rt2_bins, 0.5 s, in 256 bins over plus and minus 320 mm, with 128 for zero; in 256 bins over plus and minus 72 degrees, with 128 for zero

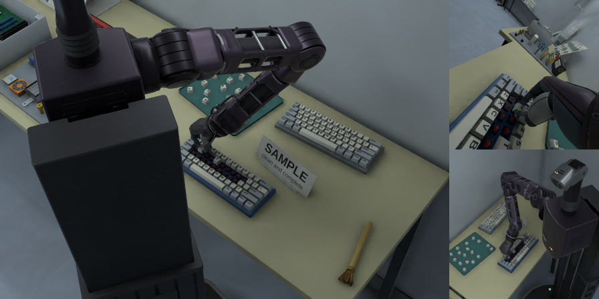R 234 -244 45, 1 0 -100, 88 48 1, 4, tips 12 27 104, 13 50 105, 6 38 54, -8 35 48, -18 35 44. Base. Camera -781 -10 1260, 62 -18 -76, -31 -95 -2

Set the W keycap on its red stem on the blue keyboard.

0 128 128 127 128 128 128 243 128 125 129 128 131 129 128 128 128 128 128 128 128 128 128 128 128 128
